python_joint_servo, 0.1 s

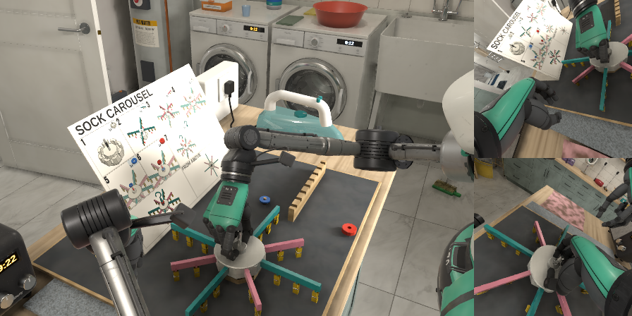R joints 71 27 -57 87 94 -83 -34, 480 -3 55, -18 0 -98, 0 100 0, 13, tips 18 27 106, 18 65 108, 6 45 63, -10 43 56, -22 42 51. L joints 72 46 -43 90 82 -80 -19, 579 188 132, 0 0 -100, -61 79 0, 24, tips 15 -27 124, 23 -67 125, 6 -66 126, -10 -40 66, -22 -39 60. Torso joints 225. Base. Camera 201 556 648, 39 -76 -52, -89 -46 0
right.servo_j([1.241, 0.466, -0.994, 1.519, 1.634, -1.452, -0.600])
right.gripper.move(0.013)
right.move_thumb(0.018, 0.027, 0.106)
right.move_index(0.018, 0.065, 0.108)
right.move_middle(0.006, 0.045, 0.063)
right.move_ring(-0.010, 0.043, 0.056)
right.move_little(-0.022, 0.042, 0.051)
left.servo_j([1.252, 0.799, -0.752, 1.575, 1.431, -1.403, -0.324])
left.gripper.move(0.024)
left.move_thumb(0.015, -0.027, 0.124)
left.move_index(0.023, -0.067, 0.125)
left.move_middle(0.006, -0.066, 0.126)
left.move_ring(-0.010, -0.040, 0.066)
left.move_little(-0.022, -0.039, 0.060)
torso.move(0.225)
base.move(0.000, 0.000, 0.000)

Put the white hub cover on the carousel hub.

right.servo_j([1.238, 0.475, -0.992, 1.533, 1.629, -1.444, -0.580])
right.gripper.move(0.000)
right.move_thumb(0.018, 0.031, 0.104)
right.move_index(0.018, 0.060, 0.106)
right.move_ring(-0.011, 0.043, 0.056)
right.move_little(-0.021, 0.041, 0.052)
left.move_thumb(0.015, -0.028, 0.124)
left.move_middle(0.006, -0.067, 0.126)
left.move_little(-0.022, -0.039, 0.059)
